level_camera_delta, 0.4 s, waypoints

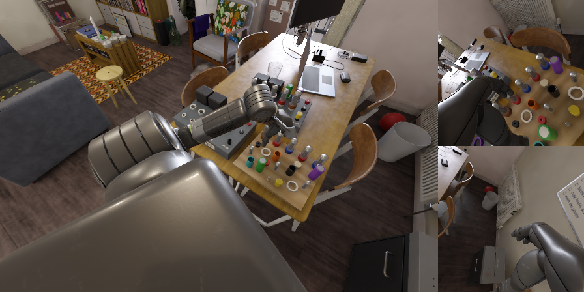R 597 116 33, 0 100 0, 85 0 53, 96, tips 15 -12 123, 21 106 124, 4 106 125, -13 107 122, -28 104 102. L 197 489 383, 0 100 0, -85 0 -53, 81, tips 15 2 124, 23 -92 125, 6 -96 125, -10 -40 66, -22 -39 60. Base. Head 58 54. Camera 1451, 0 81 58, 100 0 0

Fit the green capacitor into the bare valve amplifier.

R500500500 L493529495500500500467t500481500i500512500m500519500r500500500l500500500 B500500500
